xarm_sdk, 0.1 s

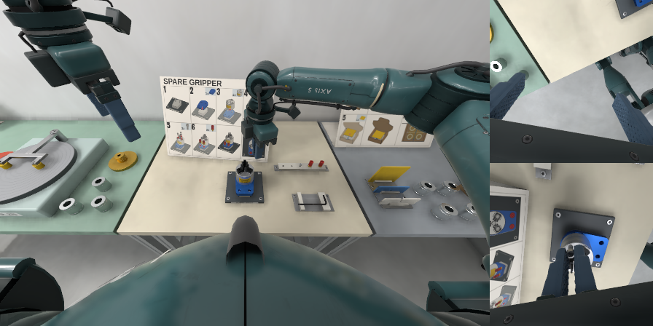R 460 -36 1001, 1 0 -100, -93 -36 -1, 9. L 370 239 1174, 0 2 -100, -65 -76 -1, 110. Base. Head 0 48. Camera 108 0 1346, 67 0 -74, 0 -100 0
right.set_servo_cartesian([460.1, -36.4, 1001.4, -179.5, 0.1, -69.1])
right.set_gripper_position(68)
left.set_servo_cartesian([370.0, 239.1, 1174.1, -179.4, 0.9, -40.6])
left.set_gripper_position(850)
base.move(0.0, 0.0, 0.0)
head.move(0.1, 48.0)

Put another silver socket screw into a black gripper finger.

right.set_servo_cartesian([440.2, 7.6, 1007.4, -179.9, 0.3, -62.6])
right.set_gripper_position(3)
left.set_servo_cartesian([370.1, 239.2, 1174.1, -179.4, 0.8, -40.6])
head.move(0.2, 48.0)
